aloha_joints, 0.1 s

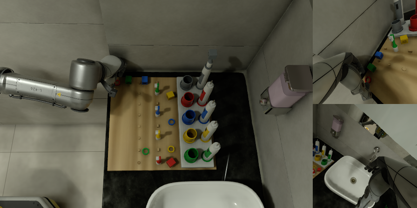R joints 92 31 -60 91 -120 95 -106, 619 61 388, 0 0 -100, 100 0 0, 104, tips 9 -10 133, 25 112 135, 7 113 135, -11 113 131. L joints 2 45 -9 97 9 -81 76, 524 602 30, 0 0 -100, -48 -88 0, 18, tips 16 -26 122, 17 -75 123, 7 -47 80, -11 -43 71. Torso joints 847. Camera 622 135 926, 4 39 -92, 100 0 5
[0.040, 0.792, -0.152, 1.698, 0.162, -1.409, 1.325, 0.18, 0.016, -0.026, 0.122, 0.017, -0.075, 0.123, 0.007, -0.047, 0.080, -0.011, -0.043, 0.071, 1.608, 0.541, -1.054, 1.591, -2.096, 1.651, -1.847, 1.00, 0.009, -0.010, 0.133, 0.025, 0.112, 0.135, 0.007, 0.113, 0.135, -0.011, 0.113, 0.131, 0.847]

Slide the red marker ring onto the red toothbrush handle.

[0.037, 0.779, -0.161, 1.674, 0.147, -1.383, 1.329, 0.18, 0.016, -0.026, 0.123, 0.017, -0.075, 0.124, 0.007, -0.048, 0.080, -0.011, -0.043, 0.071, 1.608, 0.541, -1.054, 1.592, -2.096, 1.651, -1.847, 1.00, 0.009, -0.010, 0.133, 0.025, 0.112, 0.135, 0.007, 0.113, 0.135, -0.011, 0.113, 0.131, 0.847]
